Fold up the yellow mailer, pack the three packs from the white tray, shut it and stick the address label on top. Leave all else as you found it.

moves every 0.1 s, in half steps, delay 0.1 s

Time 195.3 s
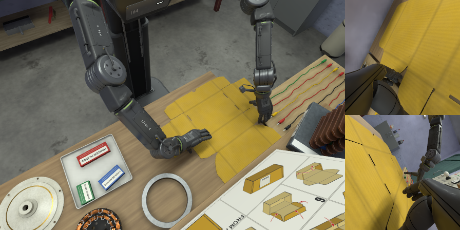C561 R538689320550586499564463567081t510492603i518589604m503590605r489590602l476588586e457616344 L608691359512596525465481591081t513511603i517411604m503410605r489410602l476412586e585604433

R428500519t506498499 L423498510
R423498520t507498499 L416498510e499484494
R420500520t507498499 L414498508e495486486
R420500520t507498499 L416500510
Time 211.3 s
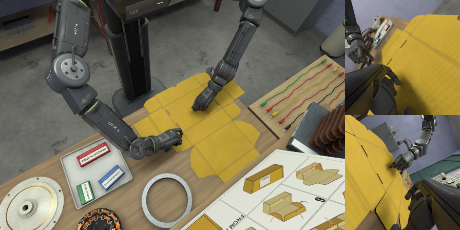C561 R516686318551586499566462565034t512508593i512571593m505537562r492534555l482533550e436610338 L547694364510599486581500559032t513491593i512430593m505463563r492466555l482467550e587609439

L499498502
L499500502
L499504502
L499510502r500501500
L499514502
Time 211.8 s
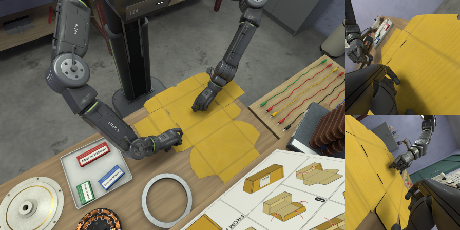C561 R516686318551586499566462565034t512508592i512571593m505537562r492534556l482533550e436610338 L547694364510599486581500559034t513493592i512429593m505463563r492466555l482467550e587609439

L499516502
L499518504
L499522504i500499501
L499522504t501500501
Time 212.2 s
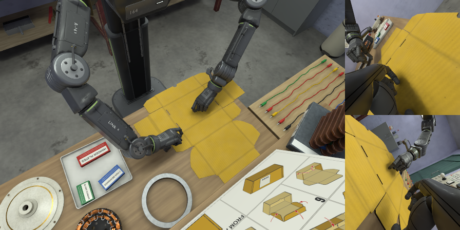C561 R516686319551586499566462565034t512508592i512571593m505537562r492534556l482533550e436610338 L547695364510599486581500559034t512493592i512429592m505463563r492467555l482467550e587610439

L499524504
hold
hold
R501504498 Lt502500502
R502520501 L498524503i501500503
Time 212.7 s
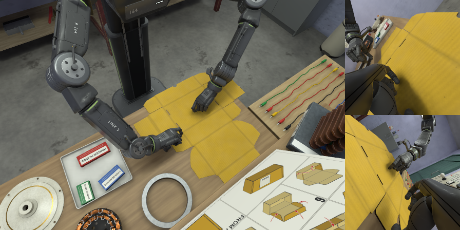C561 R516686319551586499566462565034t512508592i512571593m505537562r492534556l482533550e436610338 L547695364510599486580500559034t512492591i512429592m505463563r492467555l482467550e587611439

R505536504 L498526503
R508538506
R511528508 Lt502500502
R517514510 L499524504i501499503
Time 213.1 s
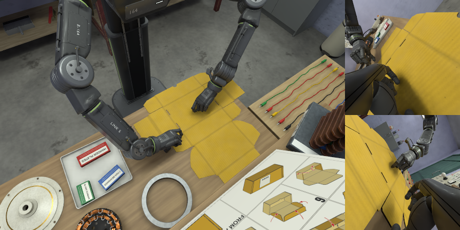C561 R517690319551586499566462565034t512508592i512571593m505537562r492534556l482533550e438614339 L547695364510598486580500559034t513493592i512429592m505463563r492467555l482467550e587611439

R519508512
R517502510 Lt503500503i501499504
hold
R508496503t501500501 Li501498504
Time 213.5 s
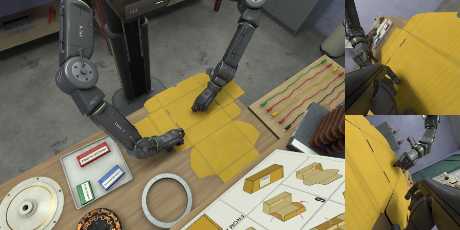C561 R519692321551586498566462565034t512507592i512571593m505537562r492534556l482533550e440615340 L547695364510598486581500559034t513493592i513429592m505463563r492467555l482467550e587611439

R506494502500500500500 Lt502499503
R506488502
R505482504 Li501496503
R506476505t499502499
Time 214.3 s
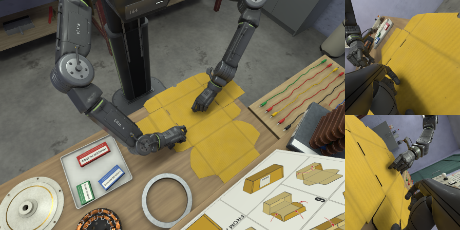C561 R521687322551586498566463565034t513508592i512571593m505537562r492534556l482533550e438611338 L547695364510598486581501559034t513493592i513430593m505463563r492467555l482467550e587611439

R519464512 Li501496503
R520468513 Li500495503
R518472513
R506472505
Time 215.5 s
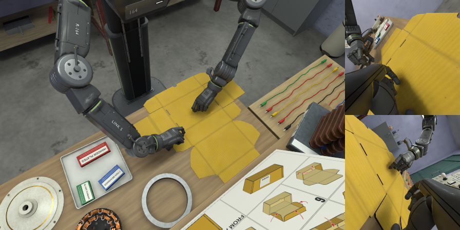C561 R519688321551586499566462565034t513508592i512571593m505537562r492534556l482533550e438613339 L547695364510598486581501559034t513493592i513430593m505463563r492467555l482467550e587611439

R548464523499516502500
R551452525496518505500e507450488
R555452531493514510500e518444489 Li500494503
R558464536489510514500
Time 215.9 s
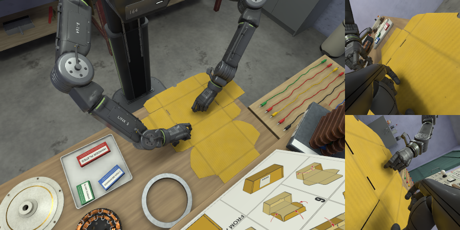C561 R526685324550587495570464561034t513508592i512571593m505537562r492534556l482533550e439610338 L547695364510598486581501559034t513492592i513429593m505463563r492467555l482467550e587611439

R562478541489508514500
R563494542492506511500
R562508541 Li500493503
R554522538
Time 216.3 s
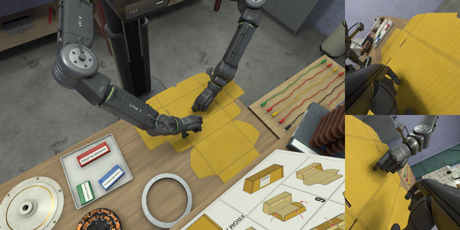C561 R536681330542590488576472559034t513508592i512571593m505537562r492534556l482533550e445602337 L547695364510598486581501559033t513492592i513429593m505463563r492467555l482467550e587611439

R548532533499500502500
R538536526
R528536519
R519532512
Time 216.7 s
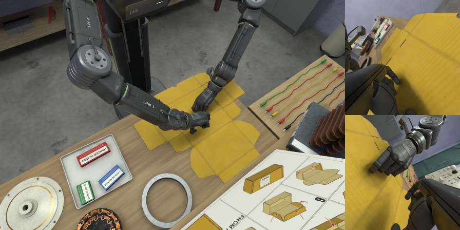C561 R544685336541590486577474559034t513508592i512571593m505537562r492534556l482533550e453605339 L547695364510598486581501559033t513492592i513429593m505463563r492467555l482467550e587611439

R510524507
R506516505
hold
Li500493502
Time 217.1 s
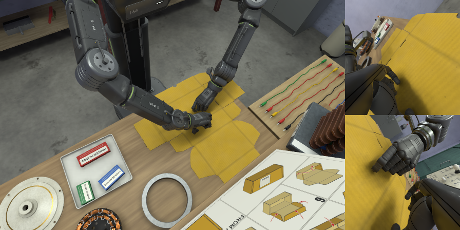C561 R546689338541590486577474559034t513508592i512571593m505537562r492534556l482533550e456609341 L547695364510598486581501559033t513492592i513429593m505463563r492467555l482467550e587611439

R498502499
Lt504500502
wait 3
R498502496
R499504494 Lt503501503
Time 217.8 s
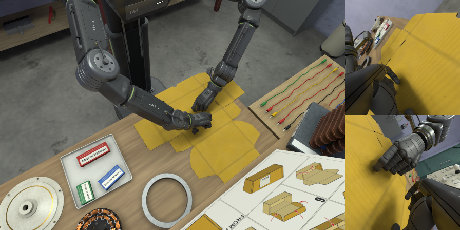C561 R546689338541590486577474559034t513508592i512571593m505537562r492534556l482533550e456610341 L547695364510598486581501559033t513492592i513429593m505463563r492467555l482467550e587611439

hold
Li500493503
hold
hold
R484476488501498498500
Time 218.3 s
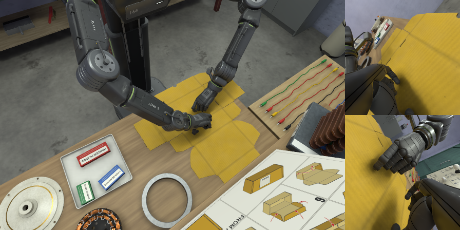C561 R546690337541590486576474559034t513508592i512571593m505537562r492534556l482533550e456610341 L547695364510598486581501559033t513492592i513429593m505463563r492467555l482467550e587611439

R463458475502496497500
R426458452505492494500
R396476433509488492500
R374494419510486490500
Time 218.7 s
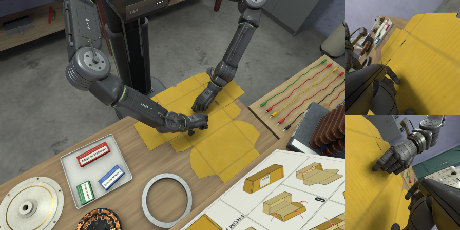C561 R539684333543589488574472561034t513508592i512571593m505537562r491534556l482533550e450606339 L547695364510598486581501559033t513492592i513429593m505463563r492467555l482467550e587611439

R370504416510486487500 Lt503502503
R390522431508488489500
R420538450506490492500
R459548475
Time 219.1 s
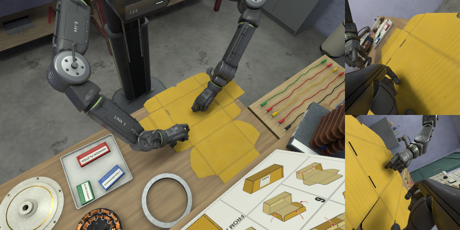C561 R521685321550587496568464564034t513508592i512571593m505537562r492534556l482533550e437609338 L547695364510598486581501559034t513493592i513429593m505463563r492467555l482467550e587611439

R487548490
R500536500
hold
Li500492503
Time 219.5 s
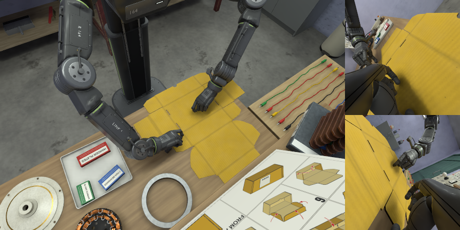C561 R517692319551586498566463565034t513508592i512571593m505537562r492534556l482533550e438615339 L547695364510599486581501559034t513493592i513429593m505463563r492467555l482467550e587611439

hold
Rt500499500
hold
R504502501t500499501
R512502504502500501500t501499501 Li500491503
R515502506
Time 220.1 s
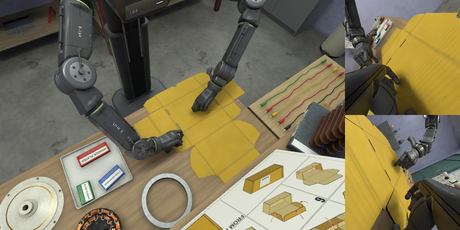C561 R518692320550586498566463565034t512508592i512571593m505537562r492534556l482533550e439616340 L547695364510598486581501559034t513493592i513429593m505463563r492467555l482467550e587611439

R518504509
R517504508
hold
R509504504
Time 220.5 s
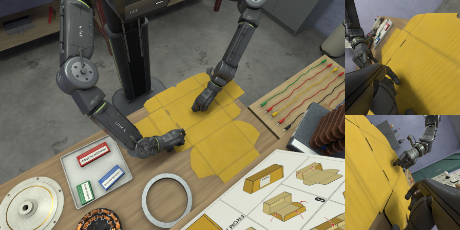C561 R520692320550587498567464565035t513506592i512571593m505537562r492534556l482533550e440616340 L547695364510598486581501559034t513493592i512429593m505463563r492467555l482467550e587611439

Rt501501500
R506502505
R506500505t501502500 Li501490502
R506494505e507494498
R506488505t500503500
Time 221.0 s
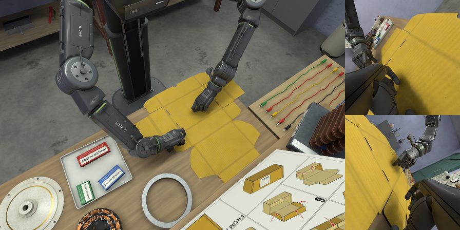C561 R520692320550587497567464565036t513505593i512571593m505537562r492534556l482533550e440615340 L547695364510598486581501559034t513493592i513430593m505463563r492467555l482467550e587611439

R508480506t500504499 Lt503501503
R508474506 Li500489502
R510474507t499505499
Rt499506498
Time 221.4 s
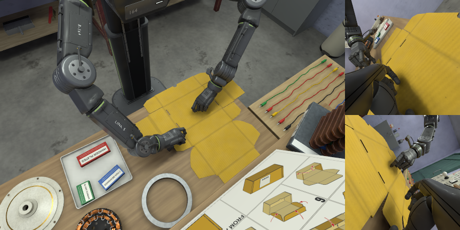C561 R520689321550587497567464565036t514505593i512571593m505537562r492534556l482533550e440613339 L547695364510599486581500559034t513493592i513429593m505463563r492467555l482467550e587611439

R508492506 Lt503501503
hold
Rt499505499
Rt499505499
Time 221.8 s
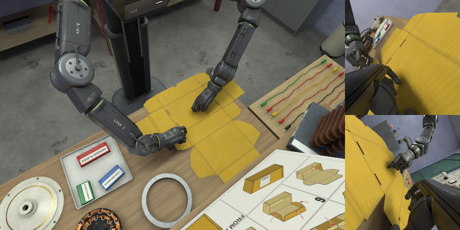C561 R520687321550587497567464565035t513507592i512571593m505537562r492534556l482533550e439611338 L547695364510598486581500559034t513493592i513429593m505463563r492467555l482467550e587611439

R508500506
R511490508t500505499
R514478511
R522470514t501505500
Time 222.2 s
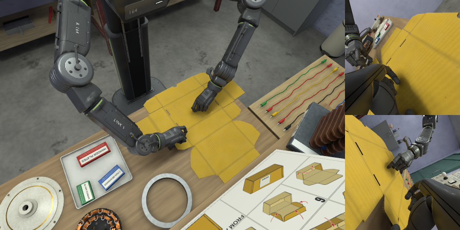C561 R521686321550587497567464565034t513507592i512571593m505537562r492534556l482533550e439610338 L547695364510598486581500559034t513493592i513429593m505463563r492467555l482467550e587611439

R525468516501498498500t502505500
R528470519t502504500 Li499489503
R526474519t502504500
R513476510t503504500
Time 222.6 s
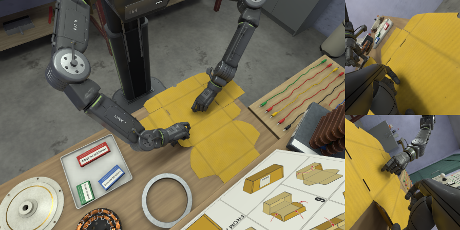C561 R523680323550587497566464565033t513508591i512571593m505537562r492534556l482533550e438607337 L547695364510598486581500559034t513492592i513429593m505463563r492467555l482467550e587611439

R497484498t503503501
R474516481
R458550469t499498501
R464570475t497497500 Li500490502
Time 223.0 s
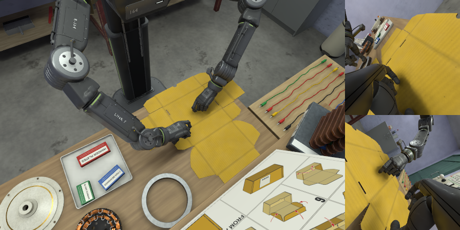C561 R523679322550586498566463565030t516511592i512571593m505537562r492534556l482533550e437605337 L547695364510598486581501559033t513491593i512428593m505463563r492467555l482467550e587611439

R481570488t497496500
R508548506 Lt504502502
R528522519500502500500 Li500490502
R541490523499510502500
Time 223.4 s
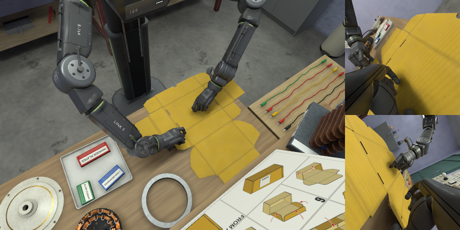C561 R520689321551586499566463565034t513508592i512571593m505537562r492534556l482533550e439613339 L547695364510598486581501559033t513492592i512428593m505463563r492467555l482467550e587611439

R549466524499516502500
R551452525495516506500 Lt503502502
R555452531493512510500t501500500 Li500491502
R558464536492510514500t501501500 Lt503503502
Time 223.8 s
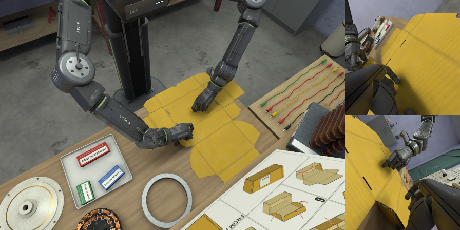C561 R528684325548587494571465561035t513507592i512571593m505537562r492534556l482533550e440610338 L547695364510598486581501559034t513492592i512428593m505463563r492467555l482467550e587611439

R563476539491508516500
R565494543493506512500
R563508542
R556522539498502503500t499501500 Lt503503503
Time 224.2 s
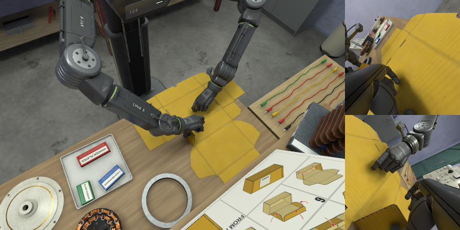C561 R537681331541590488576473559034t514507593i512571593m505537562r492534556l482533550e446603337 L547695364510598486581501559034t513492592i513429593m505463563r492467555l482467550e587611439

R548532533
R538538526
R527538520
R518534513
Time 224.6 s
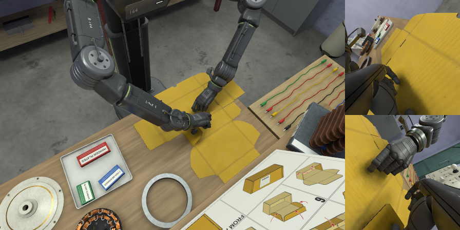C561 R545686336540591487577474559034t513508593i512571593m505537562r492534556l482533550e454606340 L547695364510598486581501559034t513492592i512428593m505463563r492467555l482467550e587611439

R511526508
hold
hold
hold
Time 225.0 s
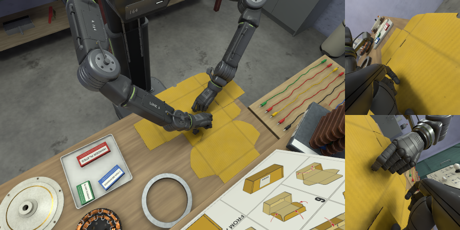C561 R547690337540591487577474559034t513508592i512571593m505537562r492534556l482533550e456610341 L547695364510598486581501559034t513492592i512428593m505463563r492467555l482467550e587611439

hold
R492484491502500501500
R483466482e491462488 Li501491503
R469454472503500502500t499499499e478452483
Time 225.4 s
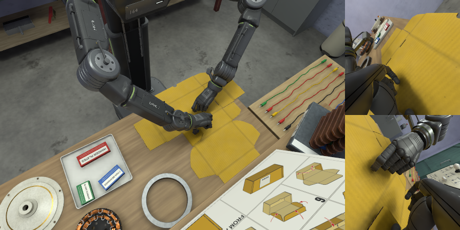C561 R547688337540591487577474559033t513508592i512571593m505537562r492534556l482533550e456610341 L547695364510598486581501559034t513492592i513428593m505463563r492467555l482467550e587611439

R456454465e466452482 L498518503
R447466461t500499499 L498482503
R443474460t500500501 L496444505500498500500
R450458473500500503500 L490432517495482504500i500494501
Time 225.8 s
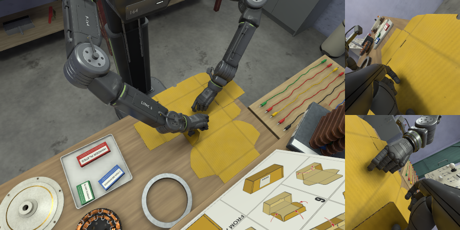C561 R540682331539591488577474558034t512507591i512571593m505537562r492534556l482533550e451603338 L547694364510599487581500559038t515494594i513423595m505463563r492467555l482467550e587610439

R460434490499500504500t500500501 L477434538488468509500t499496500i500508500m500500499e529466551
R472430531498502519500 L462454564484452515500t497500499i499506500m499500500e527550607
R481446576500506537500 L457470578477438521500t497497500i500508501m500500499e513622654
R488480603499510549500 L464478583472424521500t499491499i501512499m500500498r500499498l500500499e487650672
